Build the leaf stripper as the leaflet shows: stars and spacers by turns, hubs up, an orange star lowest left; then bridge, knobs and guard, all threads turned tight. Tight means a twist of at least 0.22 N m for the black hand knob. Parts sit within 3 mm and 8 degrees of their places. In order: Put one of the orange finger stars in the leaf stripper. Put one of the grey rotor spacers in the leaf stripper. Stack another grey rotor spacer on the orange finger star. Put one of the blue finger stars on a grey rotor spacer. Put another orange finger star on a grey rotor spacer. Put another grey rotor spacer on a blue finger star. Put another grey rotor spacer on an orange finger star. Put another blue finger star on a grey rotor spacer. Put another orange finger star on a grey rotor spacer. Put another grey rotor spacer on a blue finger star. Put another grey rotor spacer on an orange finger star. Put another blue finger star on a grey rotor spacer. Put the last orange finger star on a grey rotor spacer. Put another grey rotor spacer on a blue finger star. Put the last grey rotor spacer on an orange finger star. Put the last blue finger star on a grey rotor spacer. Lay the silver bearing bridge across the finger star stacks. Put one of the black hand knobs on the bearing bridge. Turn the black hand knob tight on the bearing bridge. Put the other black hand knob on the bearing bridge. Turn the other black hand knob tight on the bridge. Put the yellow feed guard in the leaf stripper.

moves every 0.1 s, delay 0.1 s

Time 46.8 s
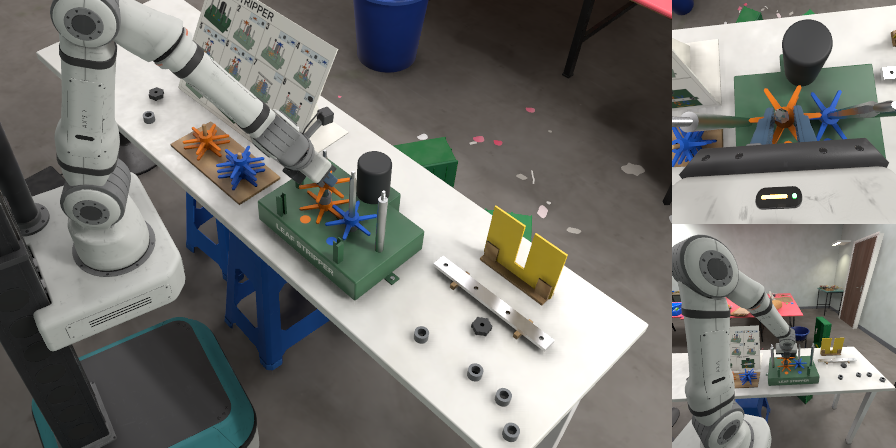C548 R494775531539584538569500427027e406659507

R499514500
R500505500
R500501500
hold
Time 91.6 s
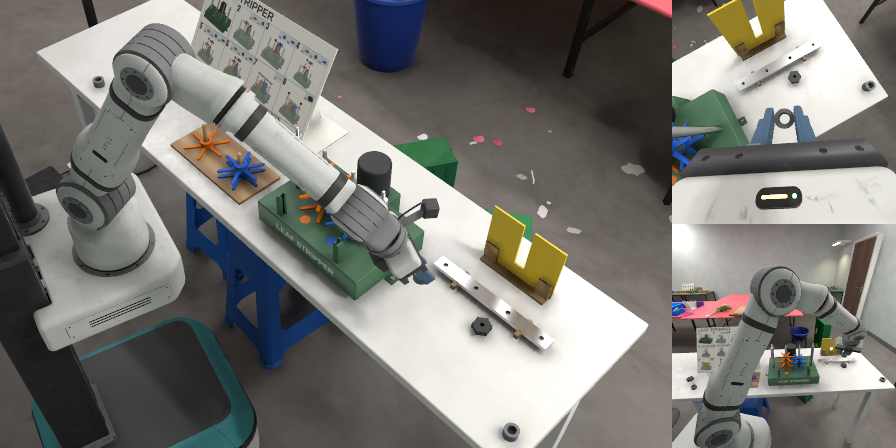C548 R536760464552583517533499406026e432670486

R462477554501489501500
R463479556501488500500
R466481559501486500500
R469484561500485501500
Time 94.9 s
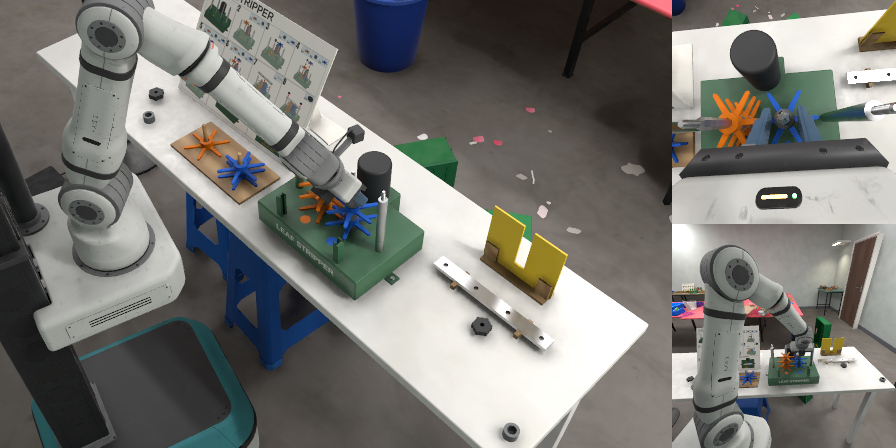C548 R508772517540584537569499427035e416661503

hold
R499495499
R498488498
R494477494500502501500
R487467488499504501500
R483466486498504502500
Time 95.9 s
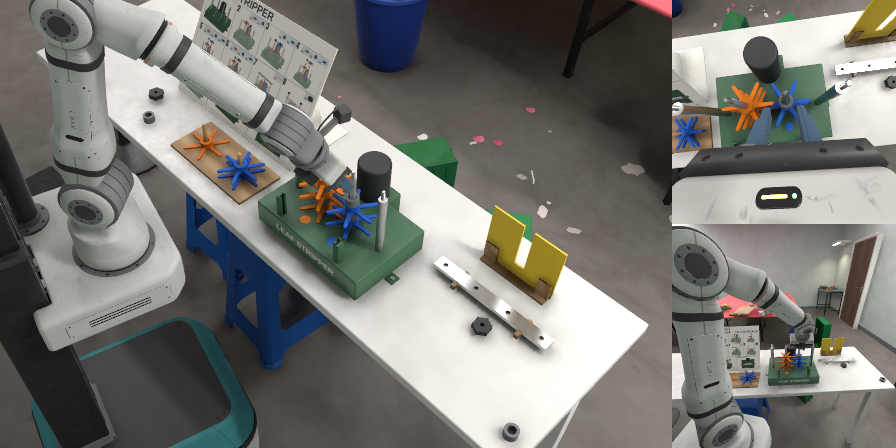C548 R500756513539586534566500424035e399657504

R451510540496489504500
R448514544496487505500
R447516546495485505500
R448517547494483505500
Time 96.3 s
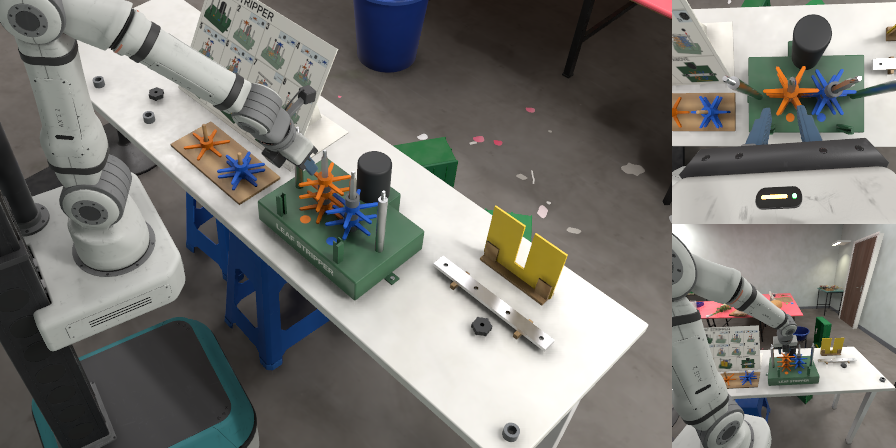C548 R481760528530589534575499434035e385657506

R448518547494481505500
R447519547493480505500
R448519547493479504500
R448518547493478504511
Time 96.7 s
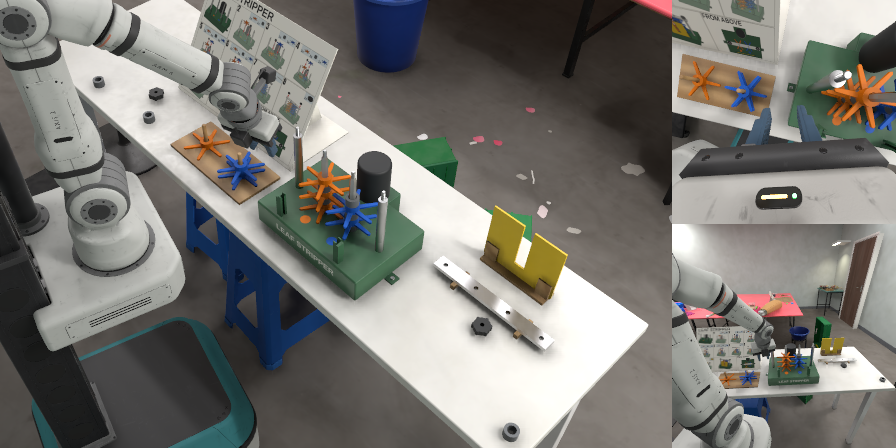C548 R459767546516594531589499455035e379657503

R449519546493478504500
R449519546492477503500
R449520547492477502500
R450520547493478501500
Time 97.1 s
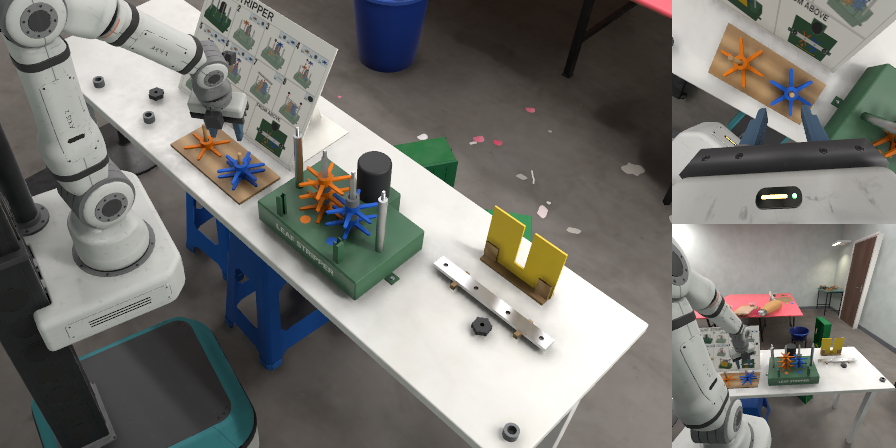C548 R438775565504597522599499485046e384657504

R450520547493478501500
R450519547493479500500
R451520548493480500500
R451520548494482499500
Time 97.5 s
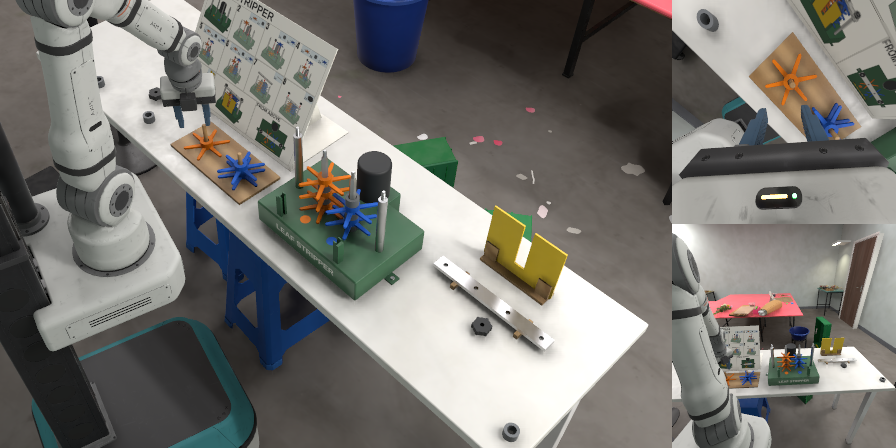C548 R418783584499599511599499516046e392658518

R451521548495483499500
R452520547496485499500
R455519545497487500500
R462516538497489500500
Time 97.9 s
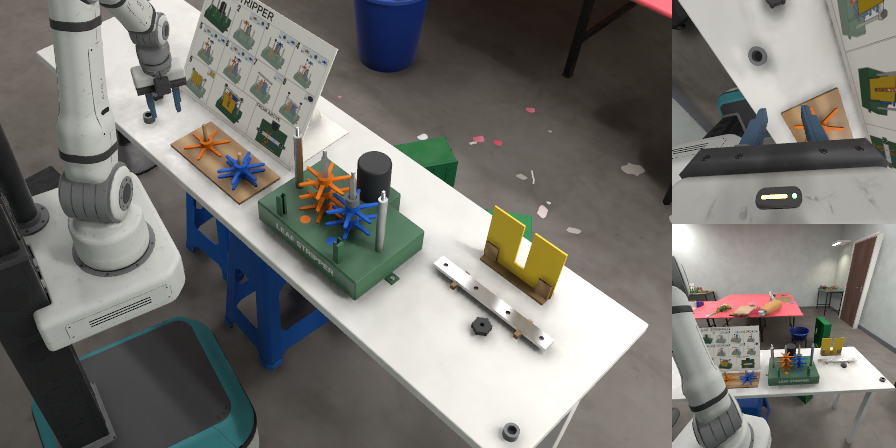C548 R398791602500600503592499539046e390663540

R472513528498492500500
R483508517500496500500
R493503508
hold
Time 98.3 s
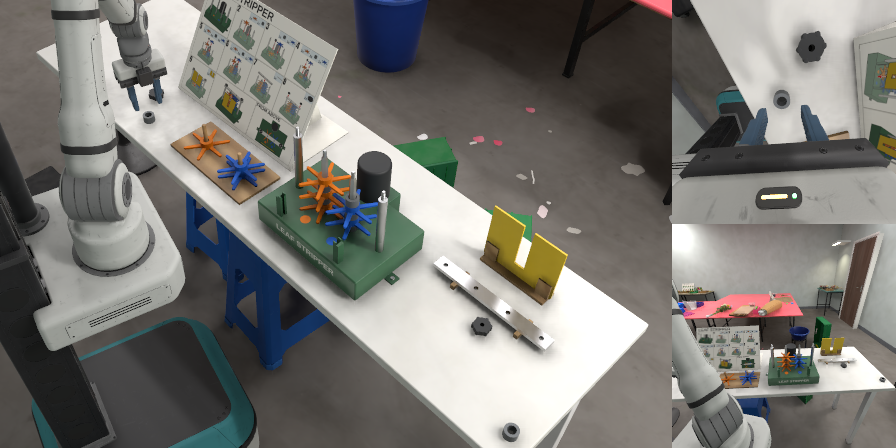C548 R386796614500600499587500549046e386668553

hold
hold
R500508499
R499516499
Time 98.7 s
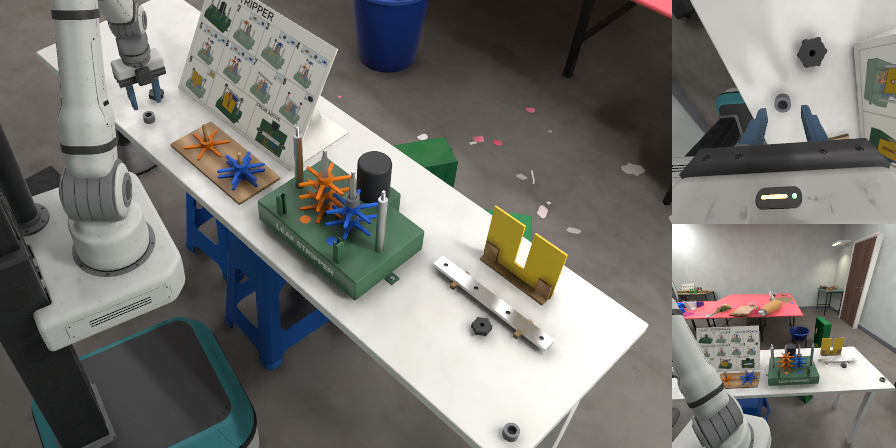C548 R385796615500600500587500549046e386668553

R499522499
R500520499500499500500
R500515499
R500509500
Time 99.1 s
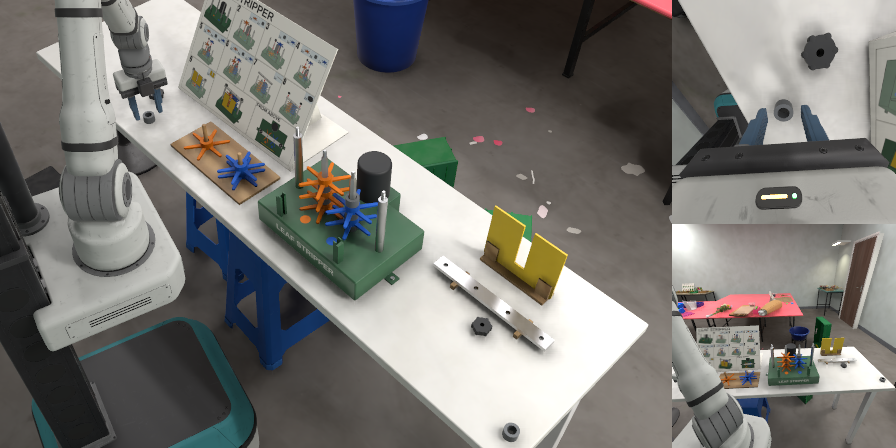C548 R385804614500600500587500550046e385671558

R500504500
hold
R500500500
R500500500500500500471
hold
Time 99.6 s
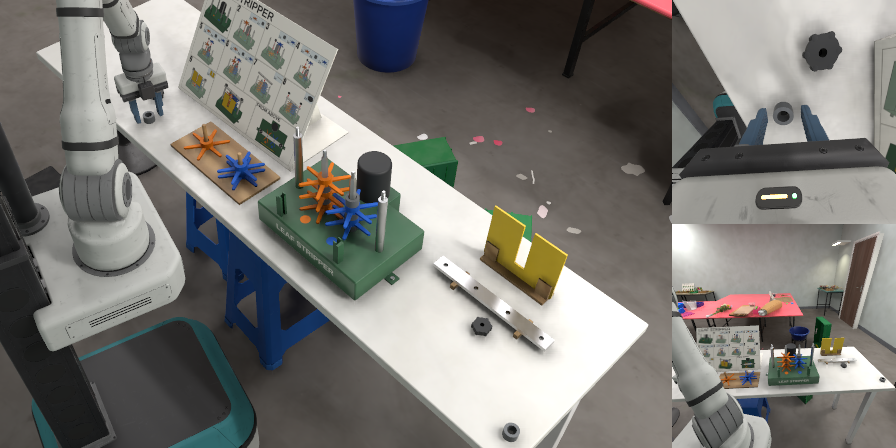C548 R385806614500600500587500550046e385672560

hold
hold
hold
hold
hold
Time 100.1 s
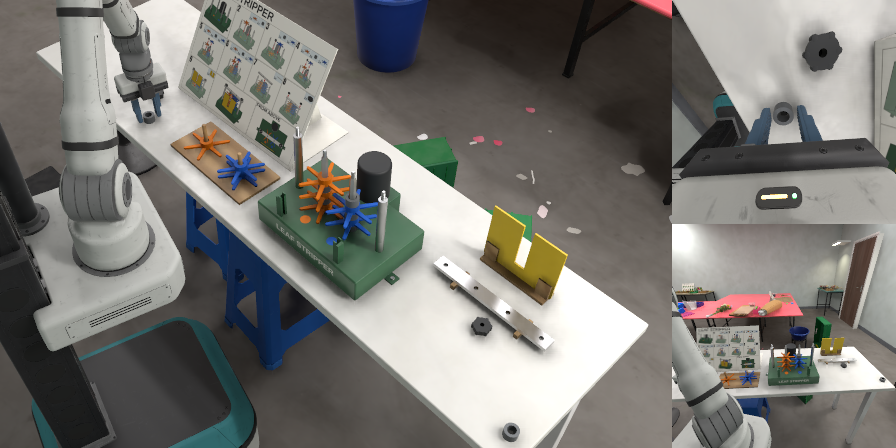C548 R385806614500600500587500550031e385672560

hold
hold
hold
R500490499
R502478498500501500500
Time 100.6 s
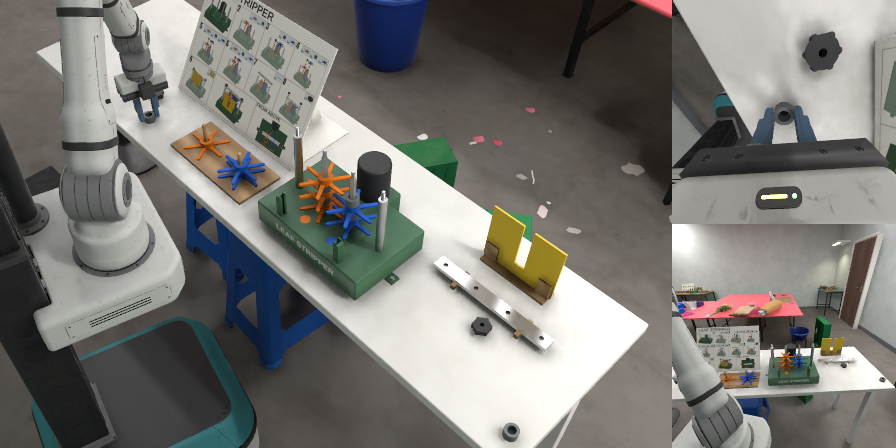C548 R385806614500600500587500550026e385672560

R511465491500503500500
R521457484500506500500
R531454476500509500500
R538456470499512500500
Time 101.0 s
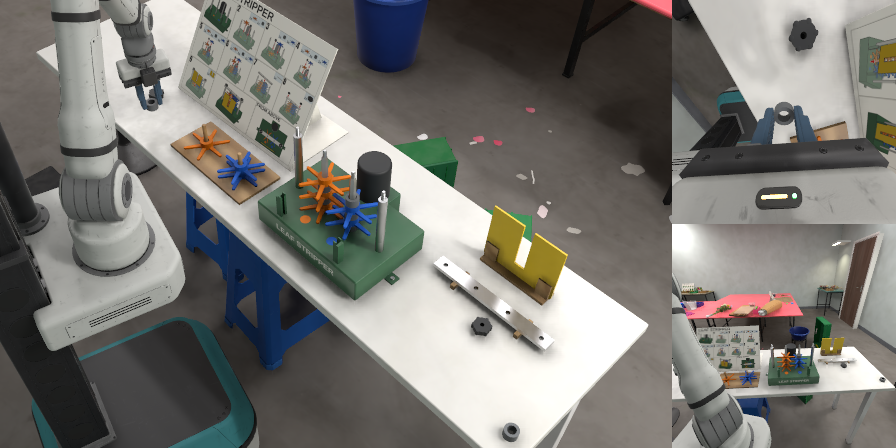C548 R391791610500600501589500545026e387666549

R542460467499513500500
R544463466499514500500
R544466465499515499500
R546468464499517499500
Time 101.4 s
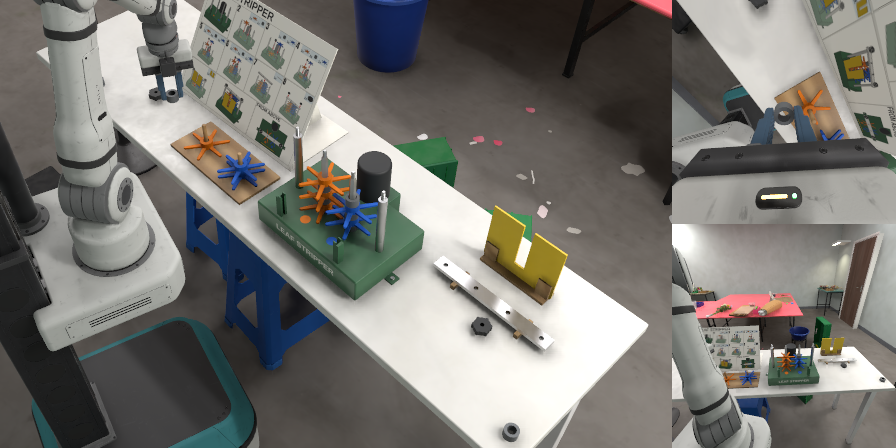C548 R408775597499600500596501527026e391659528

R547470463499518499500
R548471463499519499500
R548473463499519499500
R549474462500520499500
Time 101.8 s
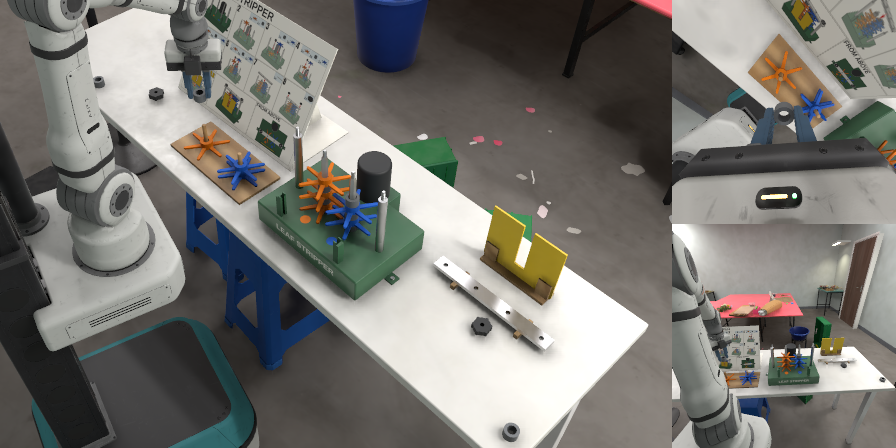C548 R427762582500600500600500502026e390657513

R550476461500521500500
R551478461499521500500
R551481461499520499500
R552483461499520499500
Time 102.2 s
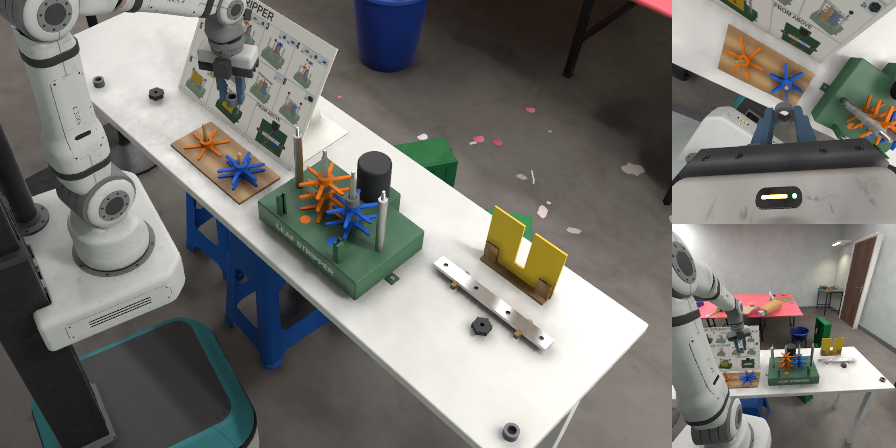C548 R448753566499600501596501473026e387657507

R552485459499520499500
R553488460499520500500
R553491459499518500500
R553494459499517499500
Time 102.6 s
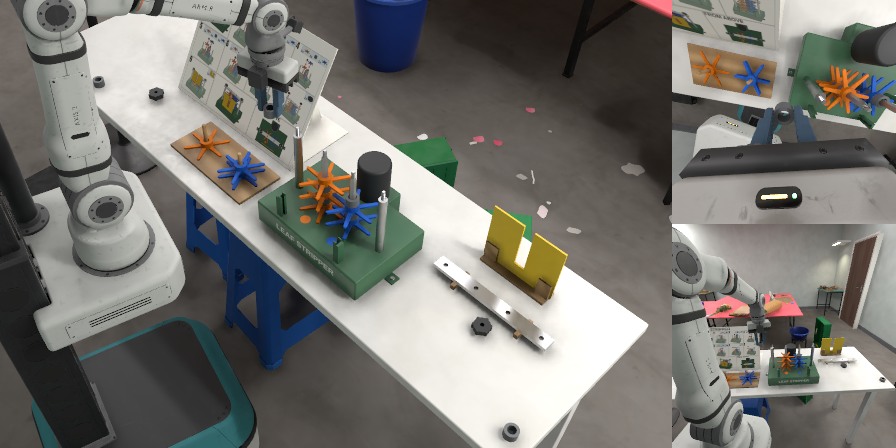C548 R468747550499600501585501447026e390657508

R552498460499516499500
R548501464499514499500
R538504472499510500500
R526504480499507500500
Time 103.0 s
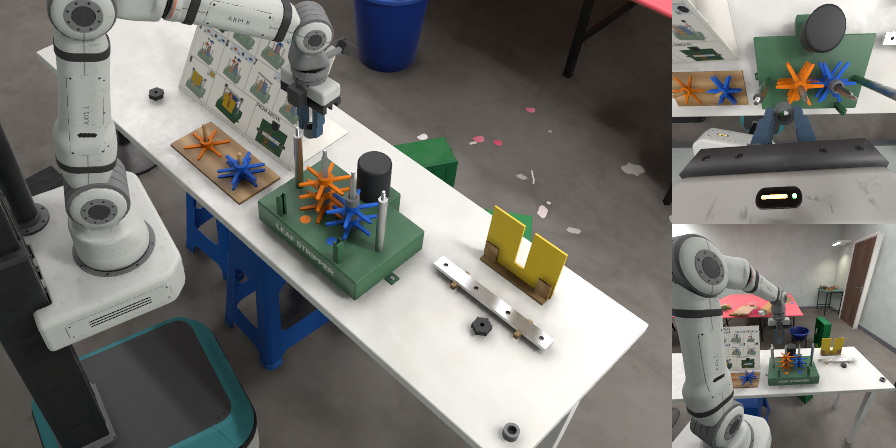C548 R488746534500600501572501430026e402658511

R514503490
hold
R501501500500500499500
R500500500
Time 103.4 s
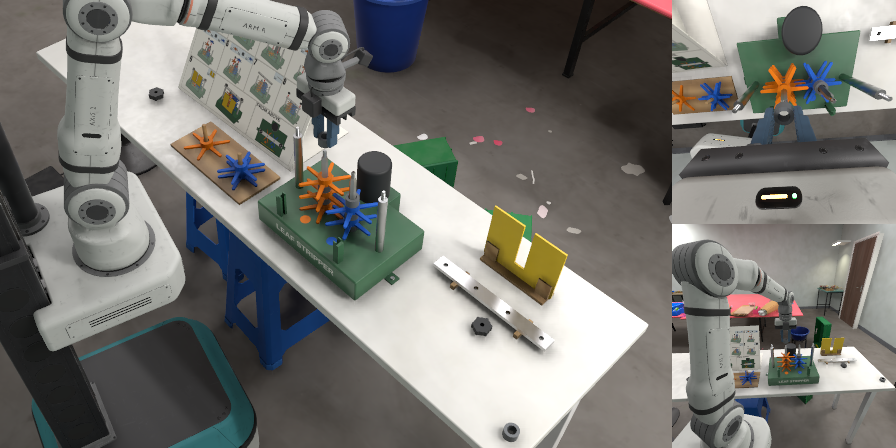C548 R493747531500600500569500427026e408659511

hold
hold
hold
R500503500
R500507500
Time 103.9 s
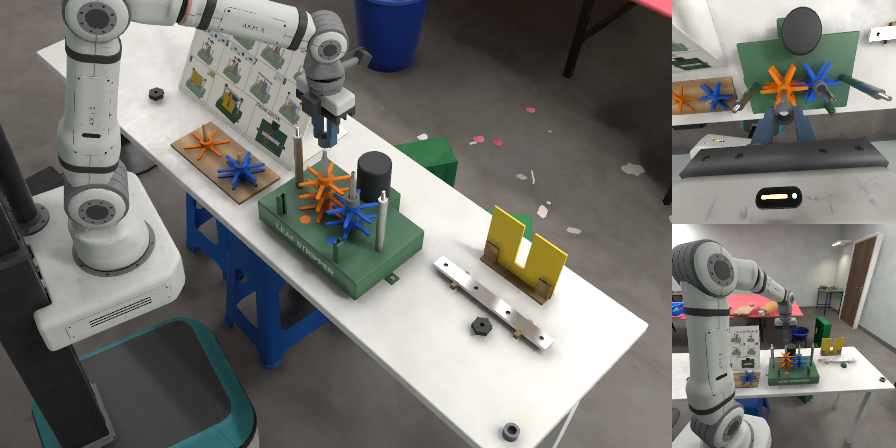C548 R493747531500600500569500427026e407659511

R500512500
R500515500
R499517500
R500519500
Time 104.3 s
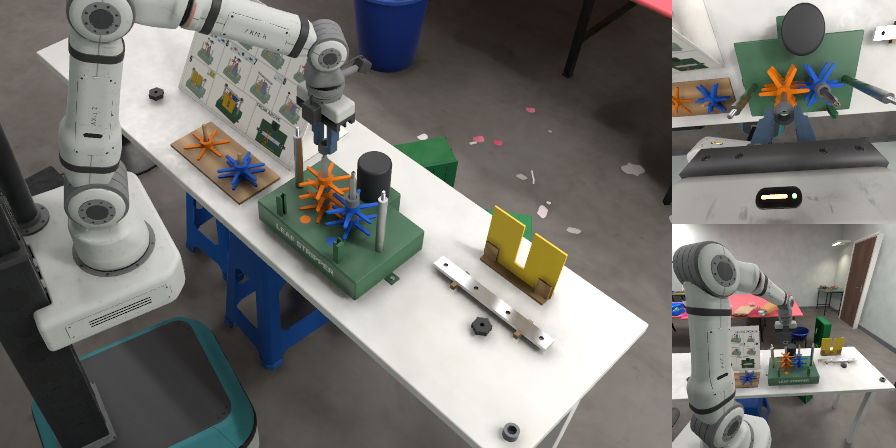C548 R493752531500600500569500427026e409659511

R500522500
R500525500
R500526500
R500526500
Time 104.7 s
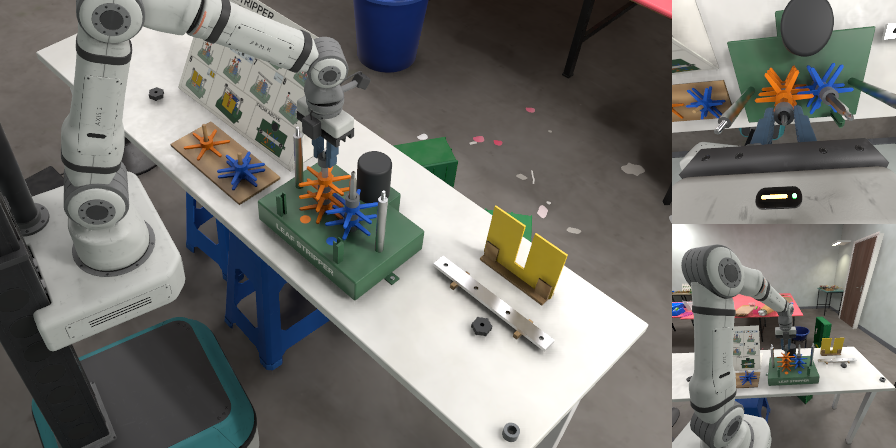C548 R493760530500600500569500427026e412660512

R500519500
R500512500
hold
hold
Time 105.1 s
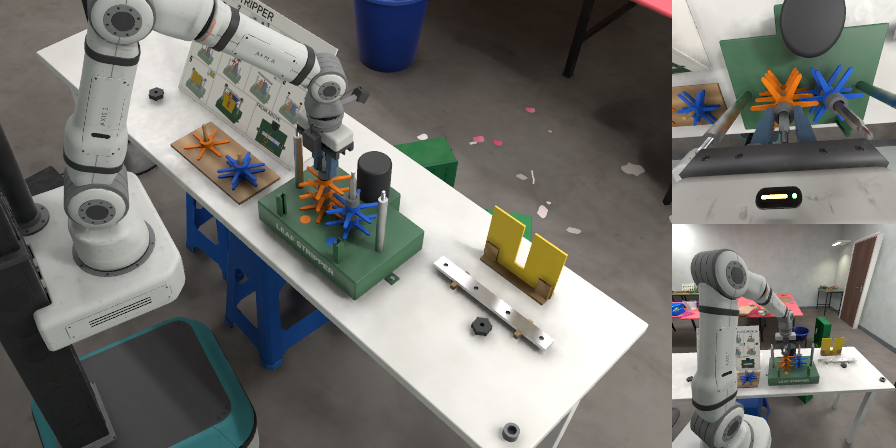C548 R493769530500600500569500427026e416661513

R500500500
hold
R500500500500500500510
R500500500500500500509
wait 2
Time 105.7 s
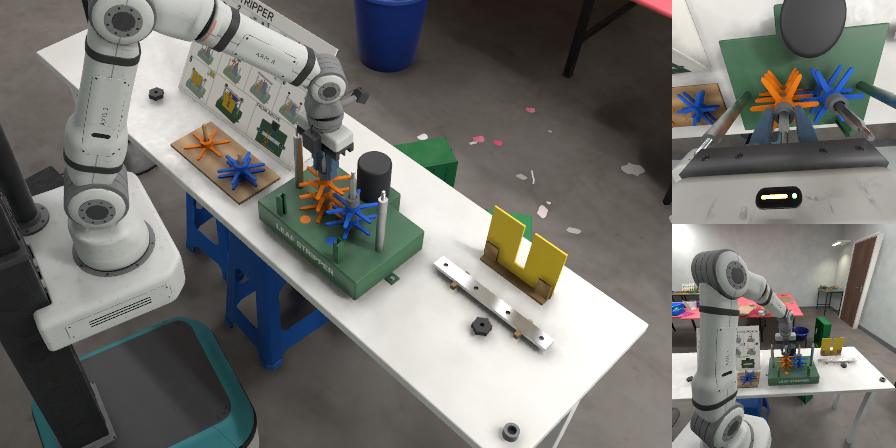C548 R493769530500600500569500427033e416661513

R500499500
R499493500
R496488498
R487487492
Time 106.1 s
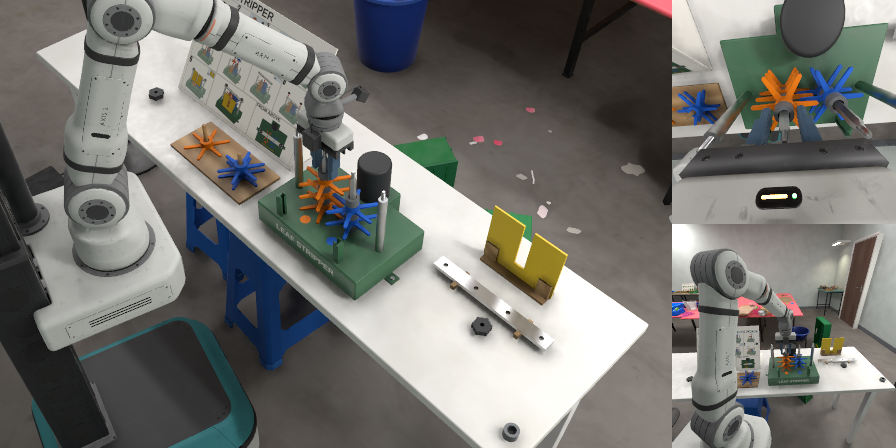C548 R493768530500600500569500427035e416661513

R476490487500499500500
R462496489500495500500
R451504496500490500500
R446514509500483500500
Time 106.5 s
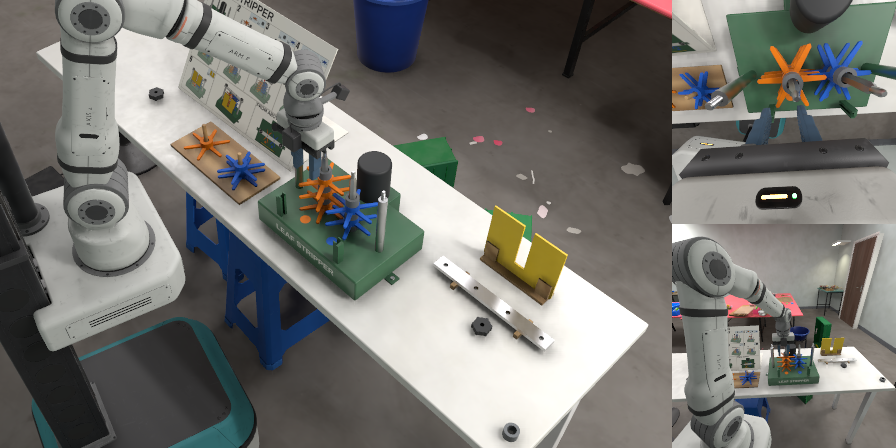C548 R481764526501600500572500431035e405659510

R446522520500476501500
R450528531500471501500
R455530538500467501513
R461530545500465501500
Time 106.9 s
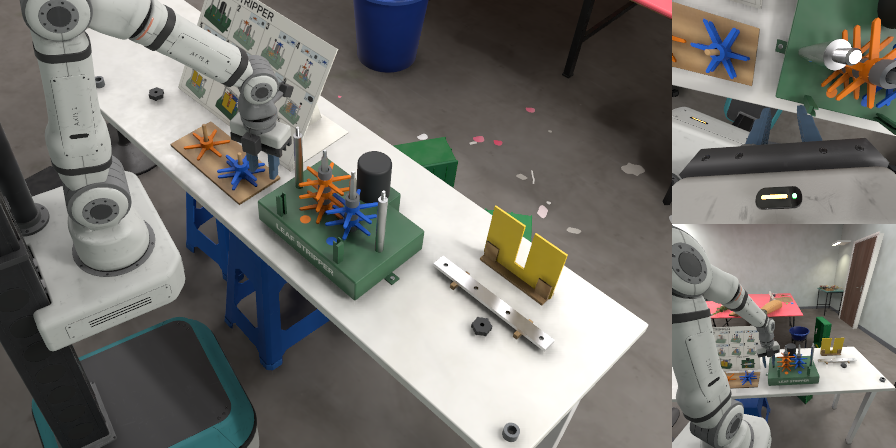C548 R460774535500600500592500460035e393657509

R467530549500465501500
R475528552501467500500
R483524552501471500500
R490516543501479501500
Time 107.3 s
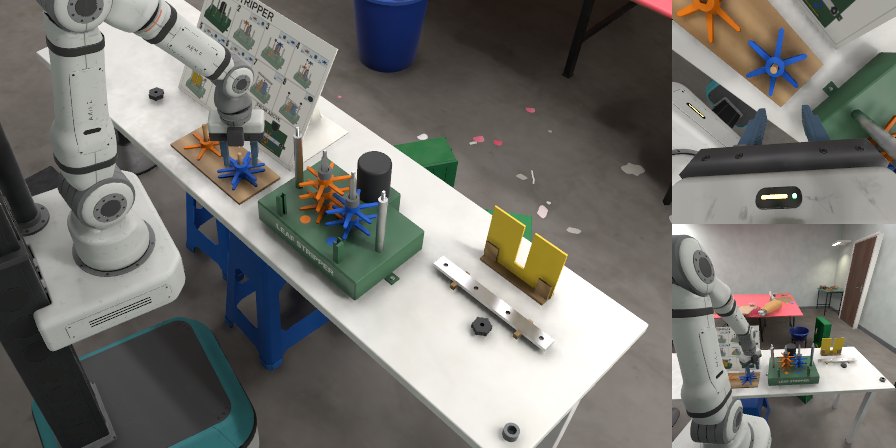C548 R447786555500600499600500507048e398658515

R496510532501487501500
R499505517501494500500
hold
hold
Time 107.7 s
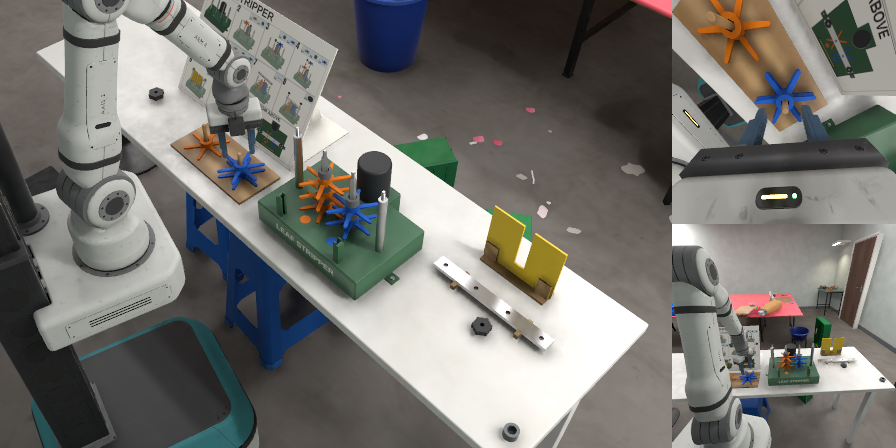C548 R445790566500600500597500523048e403660524

hold
hold
R501508500
R501516500
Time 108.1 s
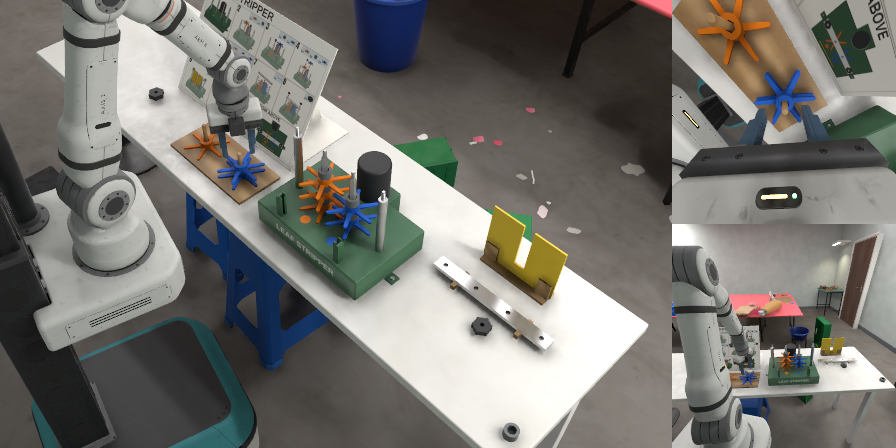C548 R445790566500600500597500523048e403660524

R501521500
R501521500
R500516500
R500510501
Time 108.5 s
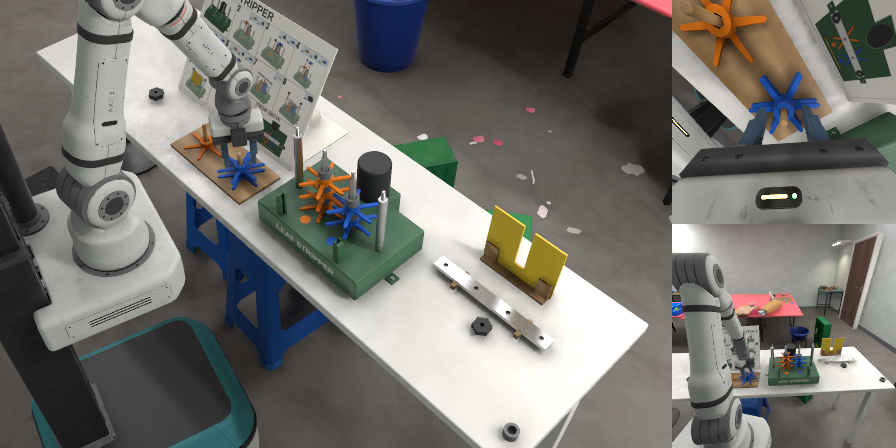C548 R446797566500600500597500523048e409662529

hold
hold
hold
R500500499500500500471
hold
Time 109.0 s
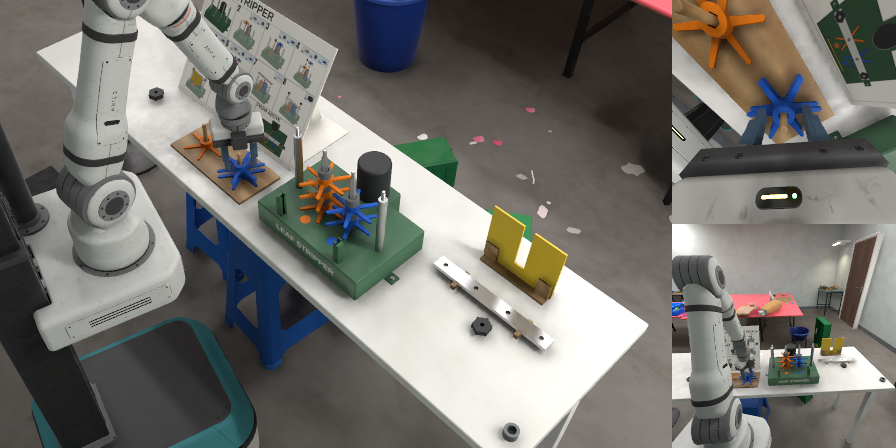C548 R446800566500600500597500523048e410663531

hold
hold
hold
hold
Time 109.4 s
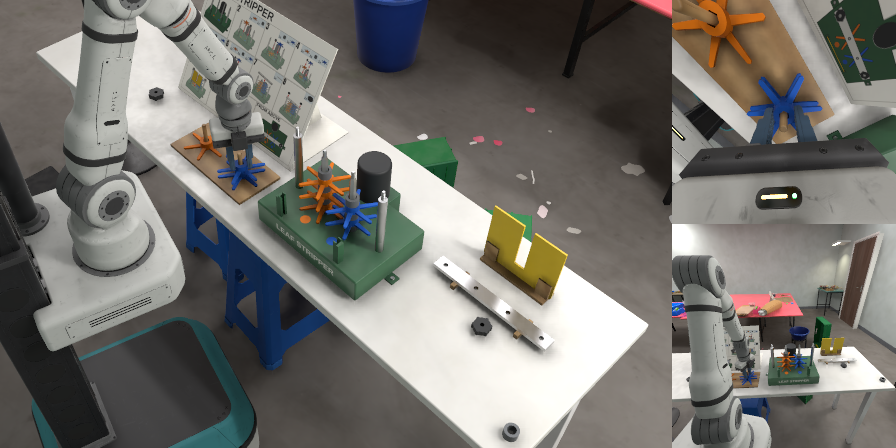C548 R446800566500600500597500523027e410663531

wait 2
R500489500500500500490
R500476500
R500458500
R501446500500501500500
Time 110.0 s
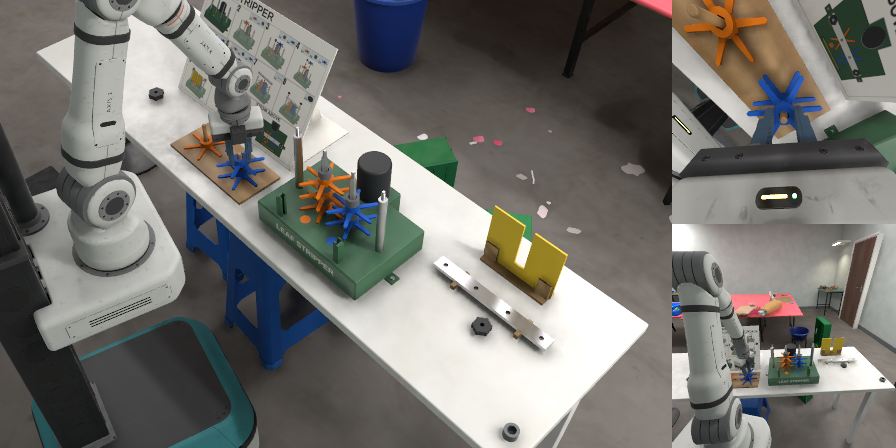C548 R446793566500600500597500523027e407661528

R504438497500504500500
R509436493500507500500
R517437487500512501500
R524441481499516501500
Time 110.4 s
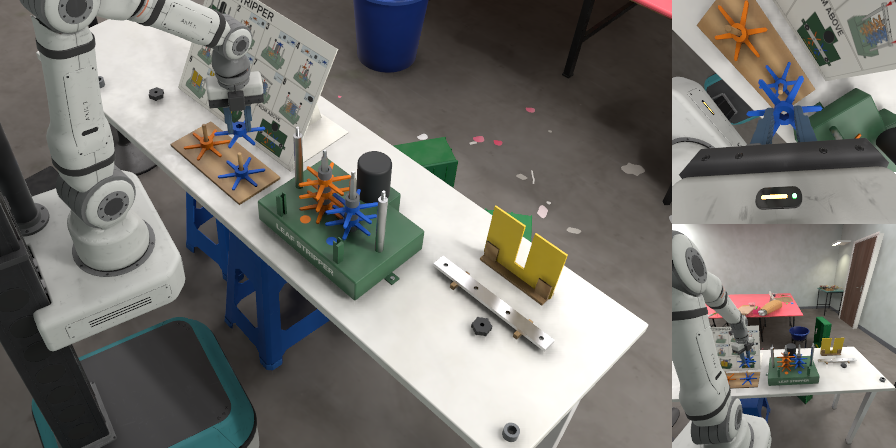C548 R448768564500600501599499516027e393657513

R532449473499521500500
R539457467499524500500
R545467463499526500500
R550476460499526500500
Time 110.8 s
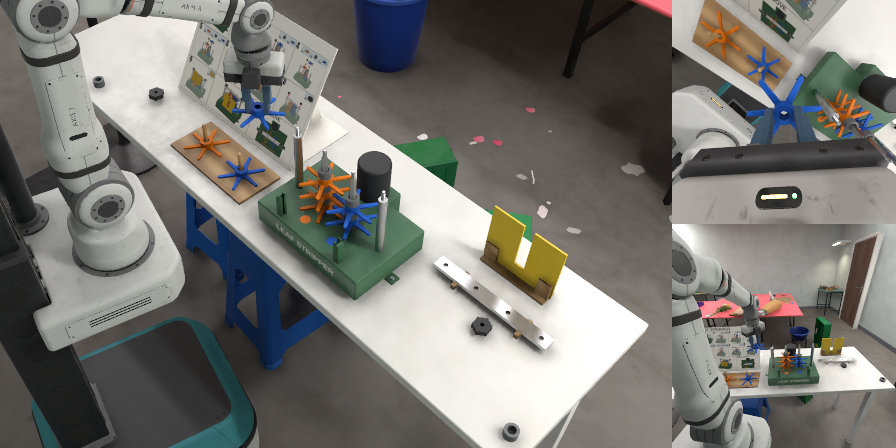C548 R462747553500600501599501486027e388657507

R552485458499526500500
R553492456499526500500
R554499456499524499500
R554504456499522499500
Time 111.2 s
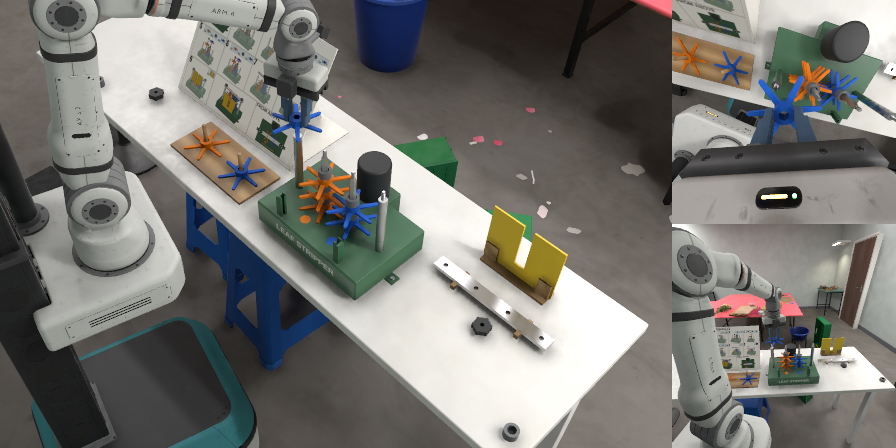C548 R482741536499600500587501452027e396657509

R551509457499520499500
R547513461500517499500
R537513469500512499500
R526511479499508500500
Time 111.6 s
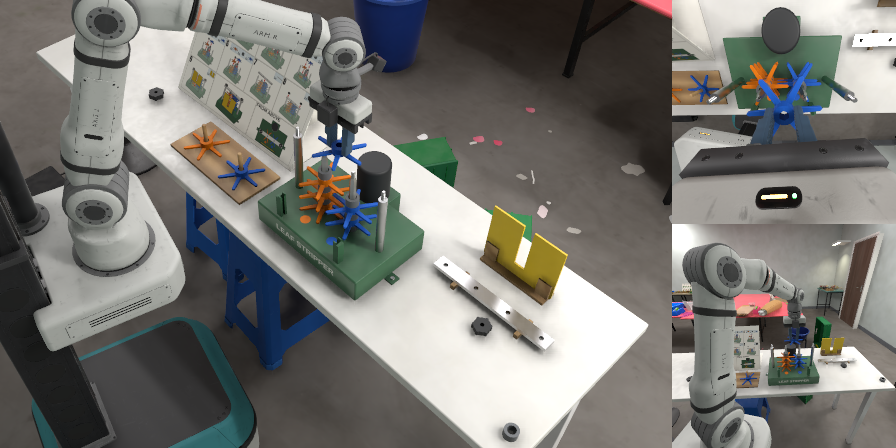C548 R502745520500600501572501431027e412660510

R513507489
R505503496
hold
hold
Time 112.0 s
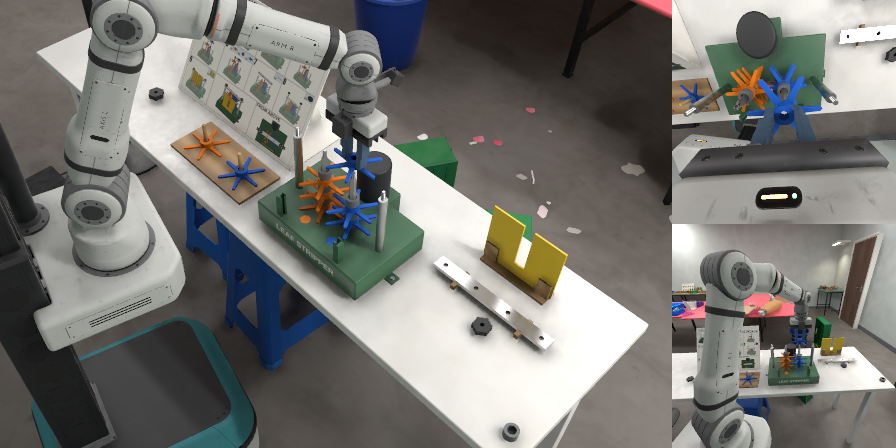C548 R507747516500600500569500427027e418662509

R500504500
R500508500
R499512500
R500514500
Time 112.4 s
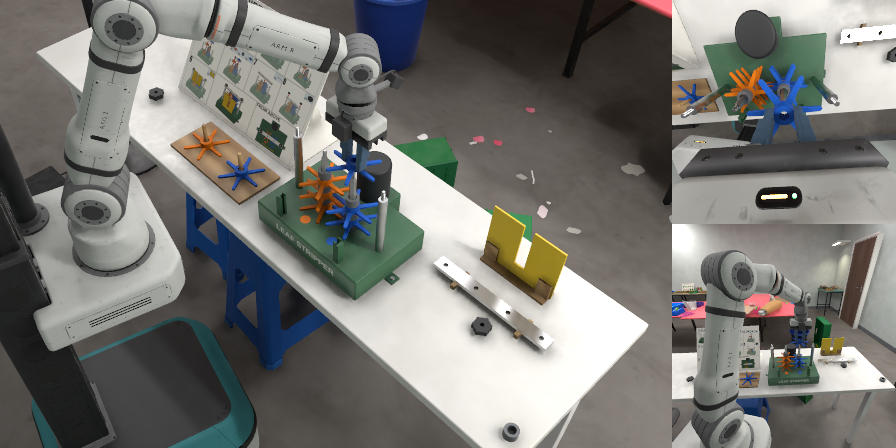C548 R507749516500600500569500427027e419662509

R500516500
R500519500
R500523499
R500525500
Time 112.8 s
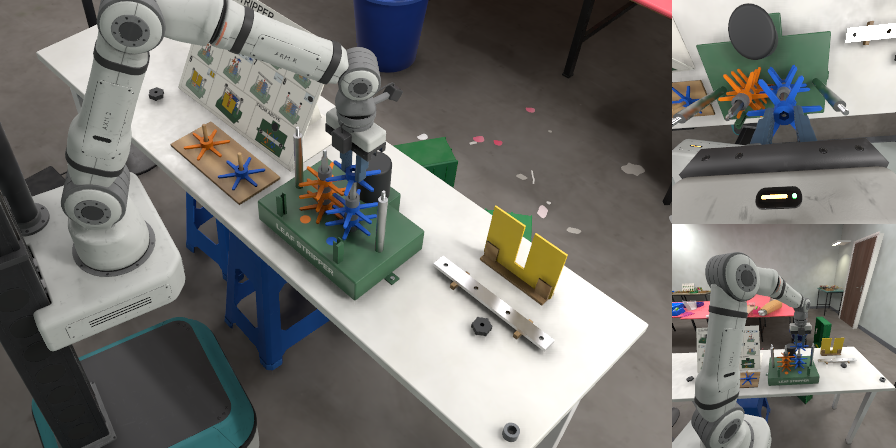C548 R507756516500600500569500427027e421663509

R500527500
R500525500
R500519500
R500512500
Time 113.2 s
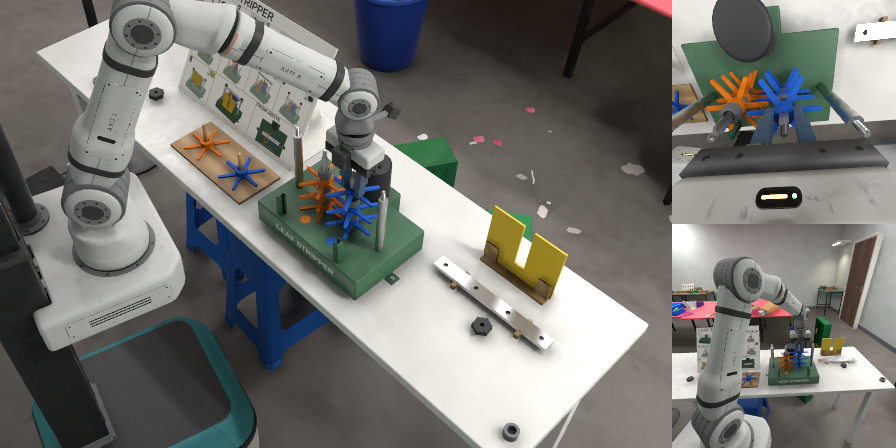C548 R507766516500600500569500427027e425664510

hold
hold
hold
R500500500500500501510
hold
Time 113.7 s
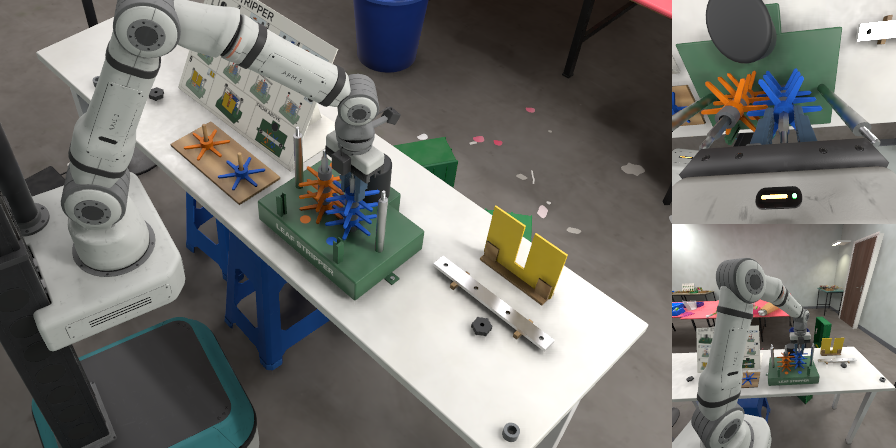C548 R507769516500600500569500427027e426665510

R500500500500500500500
hold
hold
hold
R499496499
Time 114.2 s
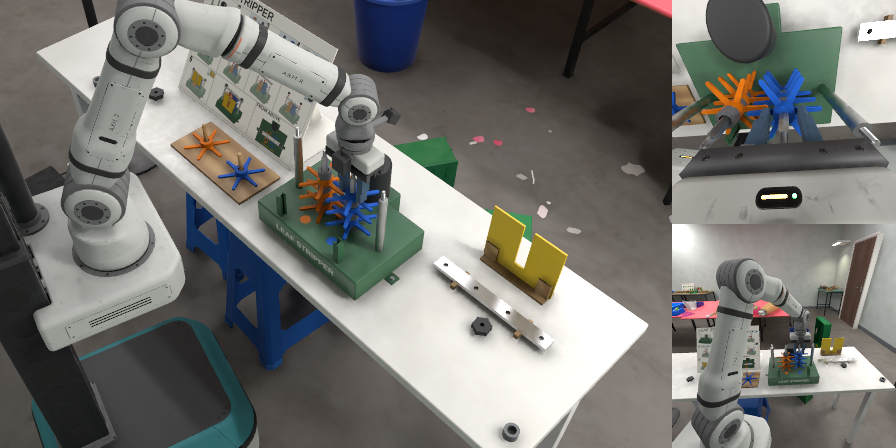C548 R507769516499600500569500427037e427665510

R498490498
R491487496500501500500
R479489492500502500500
R463494495500501500500
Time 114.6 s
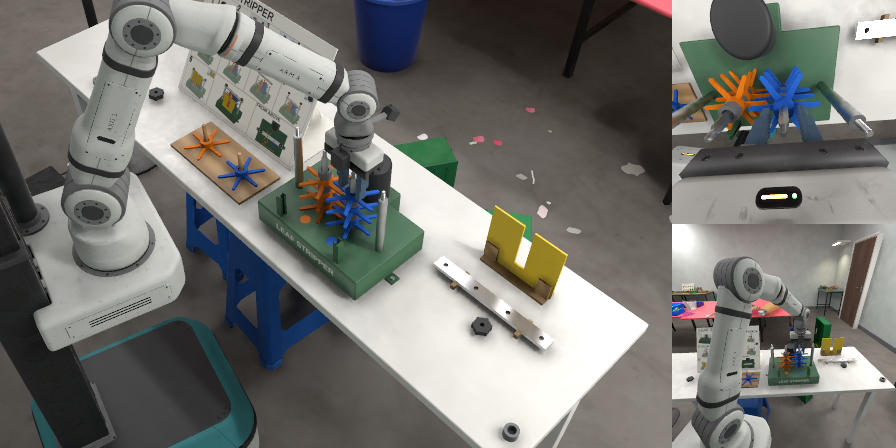C548 R506766515499600500568500427037e424664509

R450500504500498500500
R442506517500495500500
R441512527500491500500
R443516534500488500500
